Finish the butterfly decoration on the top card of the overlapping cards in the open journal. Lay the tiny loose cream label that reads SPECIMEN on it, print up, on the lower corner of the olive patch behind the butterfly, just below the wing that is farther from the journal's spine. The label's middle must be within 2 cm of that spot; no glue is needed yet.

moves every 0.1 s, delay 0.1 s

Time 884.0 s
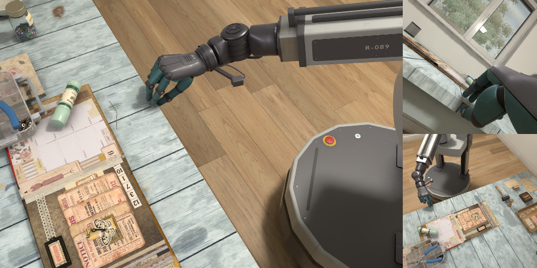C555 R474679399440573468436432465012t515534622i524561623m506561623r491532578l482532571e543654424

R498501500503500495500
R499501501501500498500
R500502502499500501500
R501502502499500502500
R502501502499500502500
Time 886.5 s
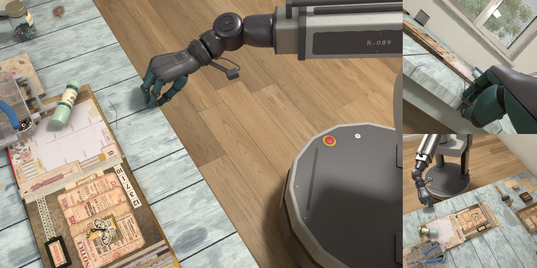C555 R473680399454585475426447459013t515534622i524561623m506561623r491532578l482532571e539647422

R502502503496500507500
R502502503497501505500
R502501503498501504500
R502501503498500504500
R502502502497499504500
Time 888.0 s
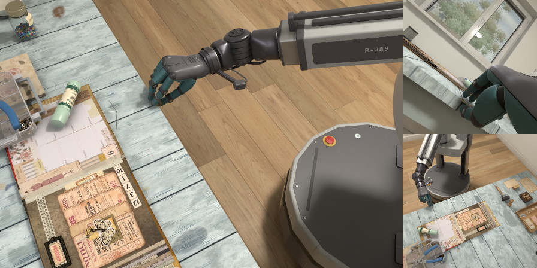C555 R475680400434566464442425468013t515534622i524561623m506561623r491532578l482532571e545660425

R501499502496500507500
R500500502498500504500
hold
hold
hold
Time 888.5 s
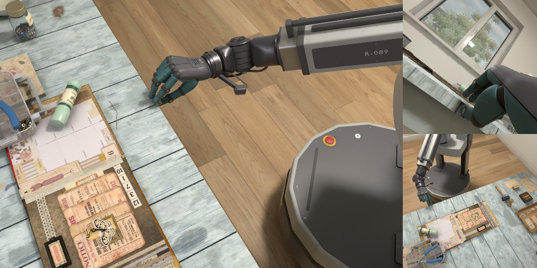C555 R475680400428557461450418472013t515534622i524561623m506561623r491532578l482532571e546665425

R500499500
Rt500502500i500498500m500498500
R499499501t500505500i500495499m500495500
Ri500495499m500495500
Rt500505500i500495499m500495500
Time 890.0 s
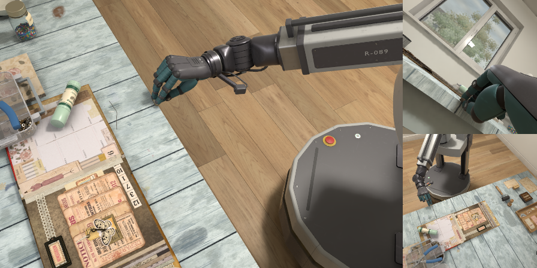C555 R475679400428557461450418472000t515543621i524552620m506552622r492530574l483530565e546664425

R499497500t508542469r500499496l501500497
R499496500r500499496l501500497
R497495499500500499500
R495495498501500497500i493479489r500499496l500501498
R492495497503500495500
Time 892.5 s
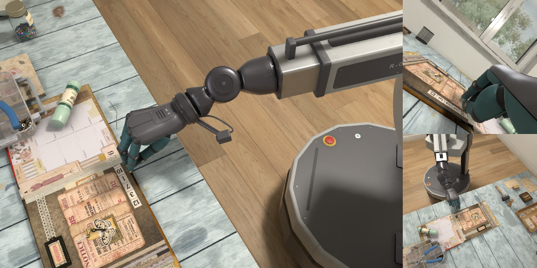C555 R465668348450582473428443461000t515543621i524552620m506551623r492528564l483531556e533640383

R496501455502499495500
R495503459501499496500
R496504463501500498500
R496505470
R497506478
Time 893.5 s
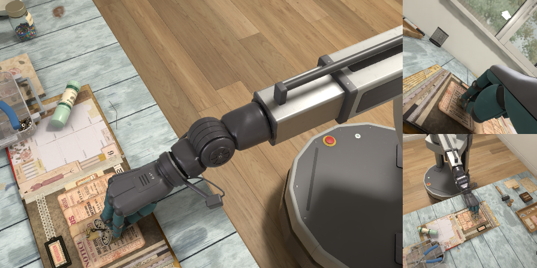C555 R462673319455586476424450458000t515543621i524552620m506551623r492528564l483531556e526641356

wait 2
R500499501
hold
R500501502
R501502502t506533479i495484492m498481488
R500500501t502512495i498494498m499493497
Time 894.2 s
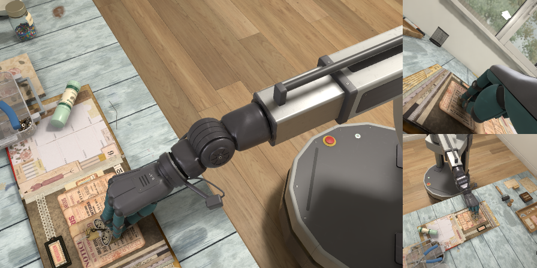C555 R462674319455586476424450458000t515543621i524552620m506551623r492528564l483531556e526641356

R500499501t500499500i501500500m500501500r500500499l501500500
R500498501i501500500r500500499l500500499
R500497501r499500500l500500501
R501496502t500501499i499500500m500500499r499500500l500500501
R502496503t500499499i500502500m500501499r500500501l500500501
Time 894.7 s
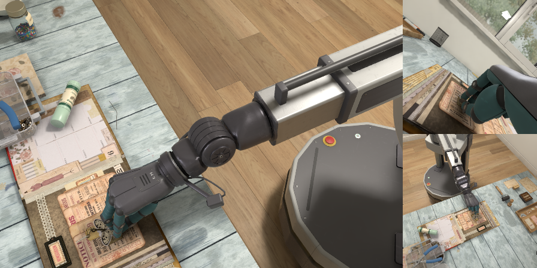C555 R462673319456586476424450458000t515540622i525553621m506554623r492528564l483531556e527641356

R503497503t500496499i500506501m500506499r500500502l500500502
R505497504t500498500i500505501m500503500r500500503l500499504
R507495505t500496500i499505501m500505500r500500503l500500504
R508493506t500498501r500503506l500501508
R509487506t500495500i499505501m500506500r500502506l500501505
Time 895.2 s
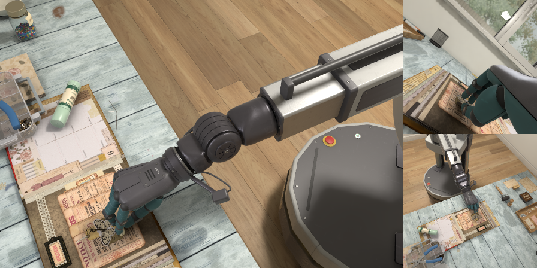C555 R465671321456586476424450458006t515537621i524558622m506558623r492528568l482530559e529639357

R510480507t500496501i500503501m500504501r499502506
R512474508t500494500i500506500m500506500l500501502
R512471508t500497500i500502500m500502500r500501504l500501506
R511472507t500495500i500504500m500504500
R509476506t500499500i500501500m500501500r500500502
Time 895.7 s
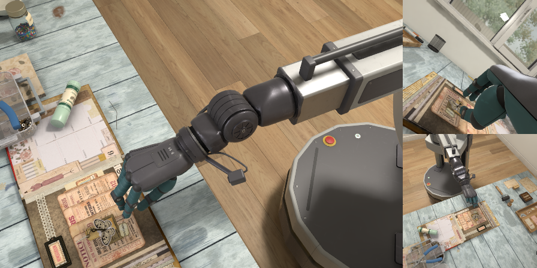C555 R471659324455586476424450458019t515531622i524565623m506565623r491531575l482532566e536630361

R506482504t500496500i500504500m500504500r500500501
R503489503t500494500i500506500m500506500
Rt500490500i500509500m500509500
R500499501t500489500i500511500m500511500l500500501
Rt500488500i500511500m500511500
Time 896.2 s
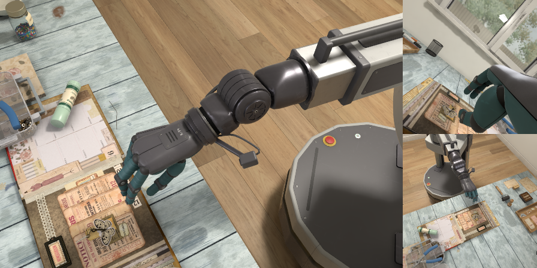C555 R474651326455586476424450459033t515524622i524571623m506572623r492531578l482532570e539623363

Rt500488500i500511500m500511500
Rt501488500i500511500m500511500
Rt500489500i500511499m500511500
hold
Rt500496500
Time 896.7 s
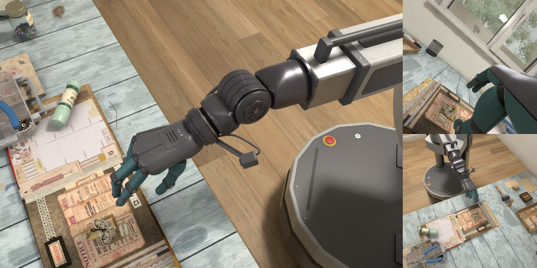C555 R474651326455586476424450459067t515506622i524589623m506589623r492531578l482532570e539623362

hold
Ri500501500
hold
hold
hold
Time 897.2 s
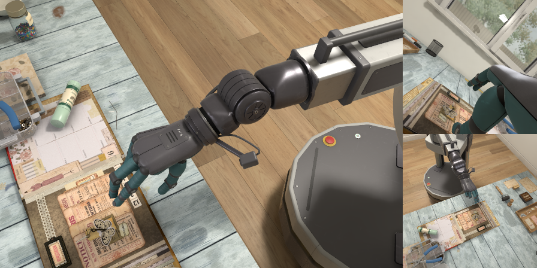C555 R474651326455586476424450459075t515502622i524593622m506593623r492531578l482532570e539623362

hold
hold
hold
hold
hold
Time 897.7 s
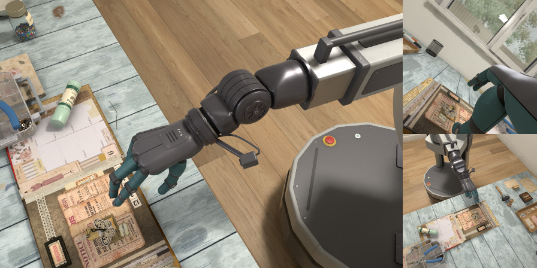C555 R474651326455586476424450459075t515502622i524593622m506593623r492531578l482532570e539623362

done
